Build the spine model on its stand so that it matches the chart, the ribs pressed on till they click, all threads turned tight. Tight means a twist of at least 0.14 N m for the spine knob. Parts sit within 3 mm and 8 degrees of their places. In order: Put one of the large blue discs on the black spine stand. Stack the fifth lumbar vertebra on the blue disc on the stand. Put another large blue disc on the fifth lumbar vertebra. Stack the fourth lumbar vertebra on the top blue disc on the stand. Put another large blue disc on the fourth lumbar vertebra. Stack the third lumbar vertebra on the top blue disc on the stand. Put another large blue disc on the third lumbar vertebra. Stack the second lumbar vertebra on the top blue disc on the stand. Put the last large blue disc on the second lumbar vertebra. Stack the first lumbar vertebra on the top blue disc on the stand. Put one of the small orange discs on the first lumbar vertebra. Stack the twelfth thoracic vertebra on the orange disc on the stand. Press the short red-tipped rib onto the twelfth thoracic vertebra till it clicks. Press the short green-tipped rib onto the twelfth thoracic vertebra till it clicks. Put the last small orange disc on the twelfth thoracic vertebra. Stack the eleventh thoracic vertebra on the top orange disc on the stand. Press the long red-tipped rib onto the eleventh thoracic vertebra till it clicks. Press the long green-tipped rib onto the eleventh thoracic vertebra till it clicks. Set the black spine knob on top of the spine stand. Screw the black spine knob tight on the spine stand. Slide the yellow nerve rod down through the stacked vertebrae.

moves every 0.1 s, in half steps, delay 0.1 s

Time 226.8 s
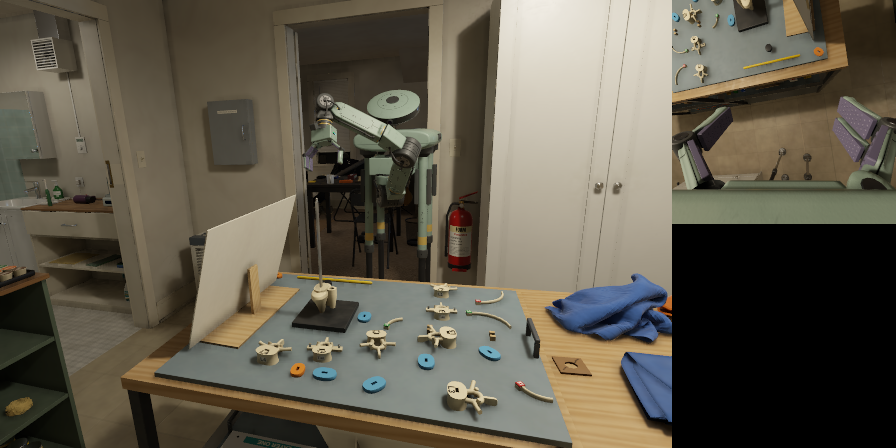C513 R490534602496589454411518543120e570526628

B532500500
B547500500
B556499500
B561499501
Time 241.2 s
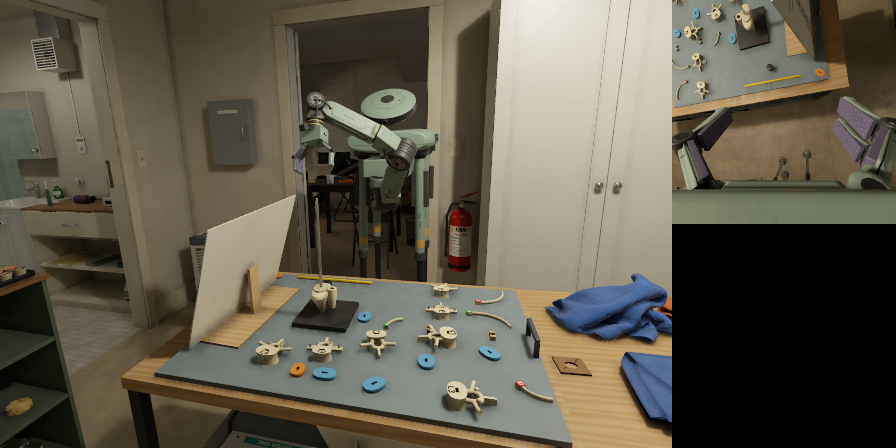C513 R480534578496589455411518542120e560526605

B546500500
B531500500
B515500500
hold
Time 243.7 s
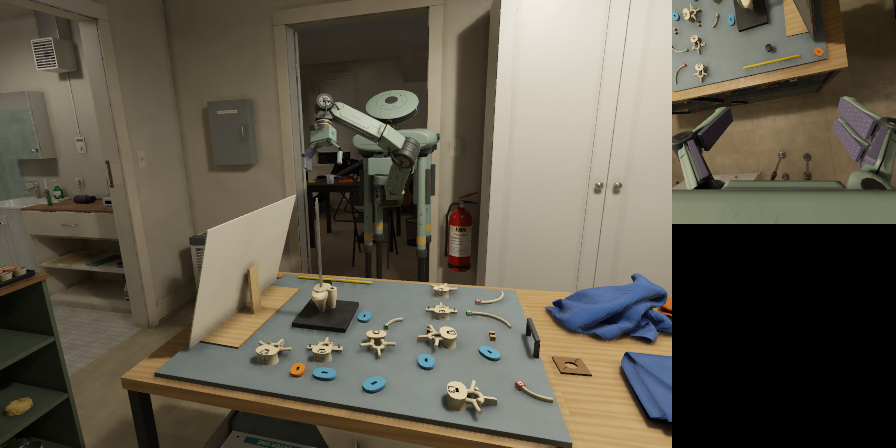C513 R490534602496589454411518542120e569526629

hold
hold
B505500500
B517500500
B532500500
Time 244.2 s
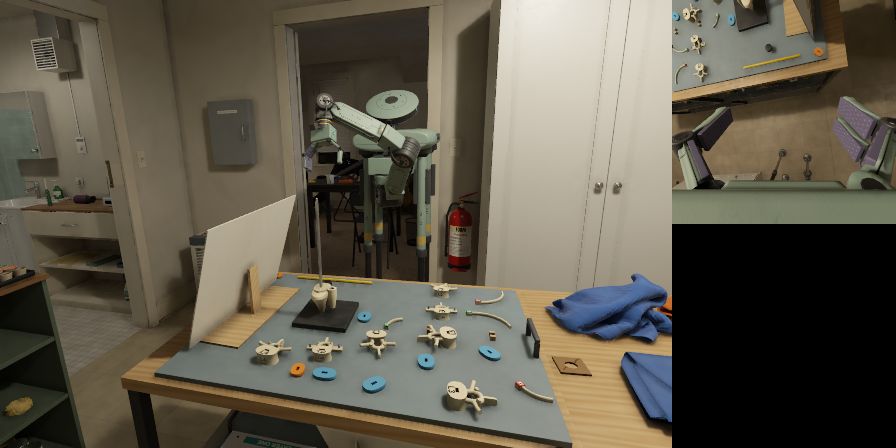C513 R489534602496589454411518542120e568526627

B547500500
B556499500
B559499500
B558499499
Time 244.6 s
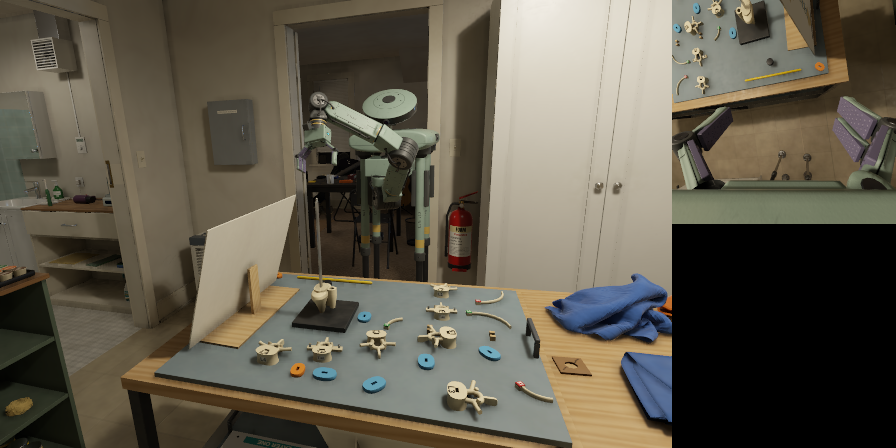C513 R482534583496589454411518542120e561526607

B550500499
B539500500
B521500500
hold
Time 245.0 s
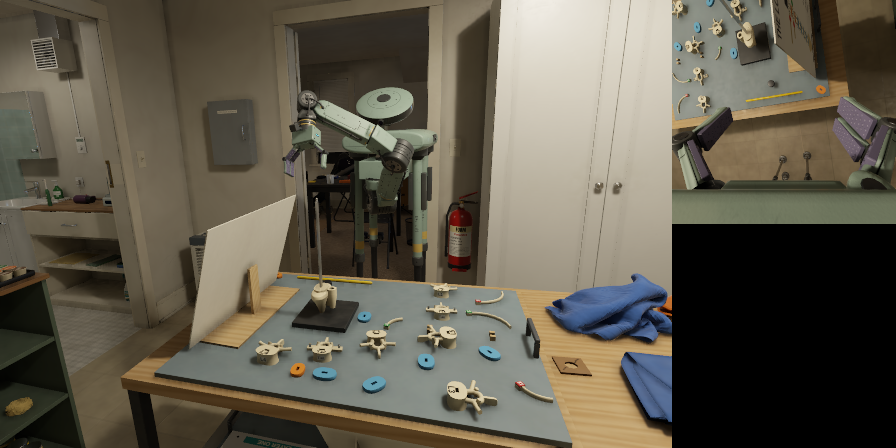C513 R475535564496589455411518542120e555526591

hold
hold
hold
hold
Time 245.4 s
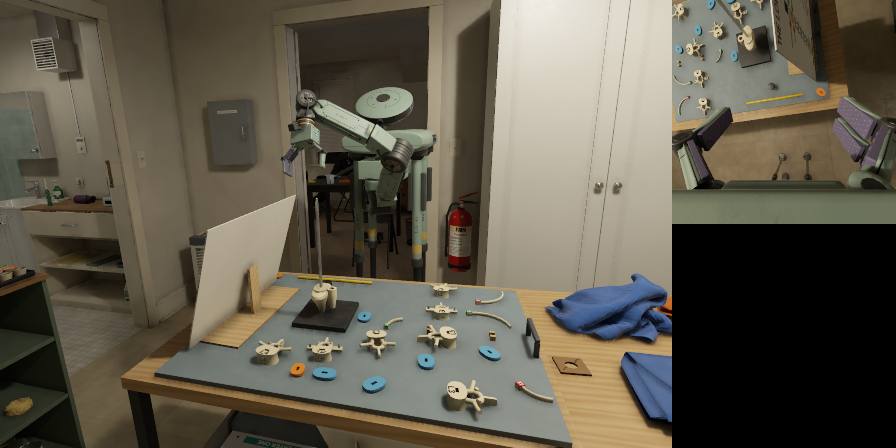C513 R475534565496589454411518542120e555526592

hold
hold
B497500500
B486500500
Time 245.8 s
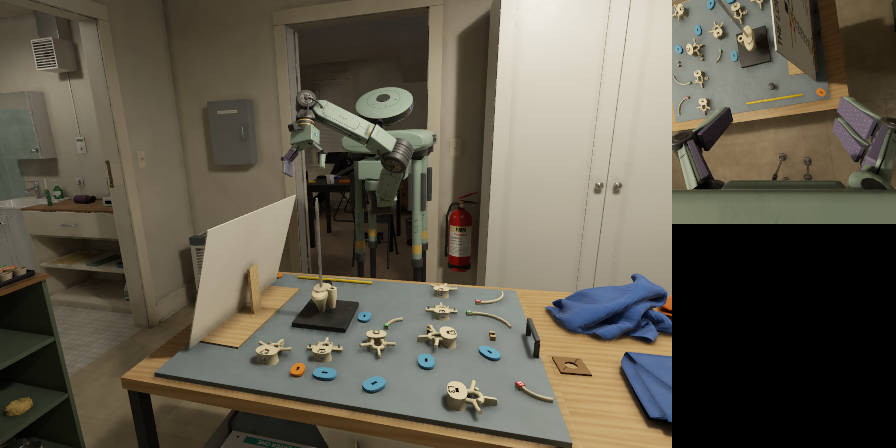C513 R475534565496589455411518542120e555526592

B471500500
B456500500
B446500500
B442500500
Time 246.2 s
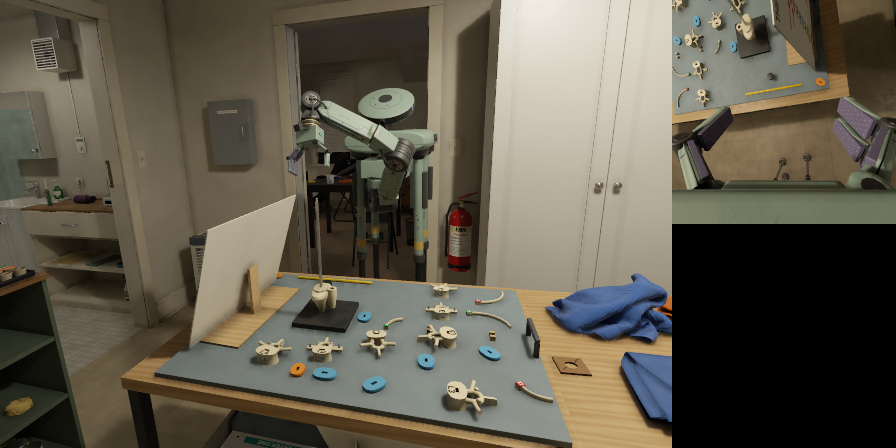C513 R481534580496589455411518542120e560526607

B443500500
B448500500
B460500499
B475500499
